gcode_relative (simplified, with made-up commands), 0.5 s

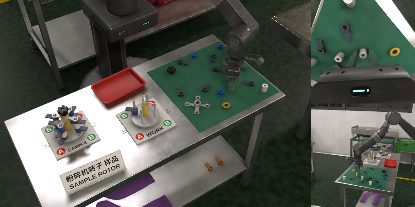R 675 142 735, 0 0 -100, 69 -73 0, 35. Base. Camera 1450 -664 1802, -59 35 -73, 54 84 -3

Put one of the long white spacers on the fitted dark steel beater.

G91 G1 X0.5 Y-1.7 Z7.8 A0.0 B0.0 C0.0 S14.2
